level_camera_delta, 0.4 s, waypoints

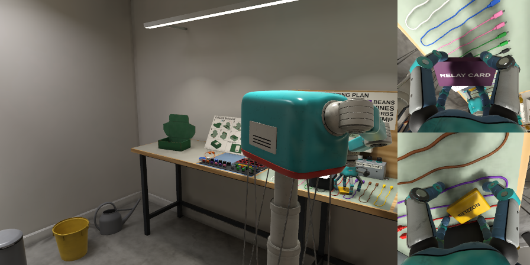R 753 584 1372, 1 100 0, -98 1 21, 89, tips 0 -51 123, 51 0 123, 0 51 123, -51 0 123. L 618 432 1557, 0 100 0, 41 0 91, 78, tips 0 47 123, 45 0 123, 0 -44 123, -44 0 123. Base. Camera 1454, 0 20 98, 100 2 0

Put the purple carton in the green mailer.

R512507497500508500501t500500500i500500501m500499501r501500501 L500500500499500500485t500490499i480501497m504517497r514501498 B500500500
